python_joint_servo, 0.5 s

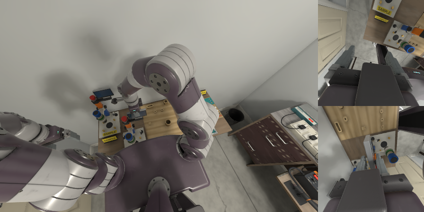R joints -39 17 11 113 -1 39 130, 335 30 357, 1 0 -100, -100 1 -1, 30. L joints 47 -5 10 130 0 46 -39, 232 372 416, 0 0 -100, 14 -99 0, 94. Torso joints 918. Base. Camera 7 -17 929, 50 -14 -86, -27 -96 0
right.servo_j([-0.677, 0.290, 0.199, 1.965, -0.011, 0.684, 2.269])
right.gripper.move(0.030)
left.servo_j([0.823, -0.090, 0.169, 2.268, 0.007, 0.795, -0.687])
left.gripper.move(0.094)
torso.move(0.918)
base.move(0.000, 0.000, 0.000)

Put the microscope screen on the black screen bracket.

right.servo_j([-0.644, 0.186, 0.130, 1.961, -0.009, 0.860, 2.233])
left.servo_j([0.824, -0.092, 0.169, 2.269, 0.007, 0.795, -0.688])
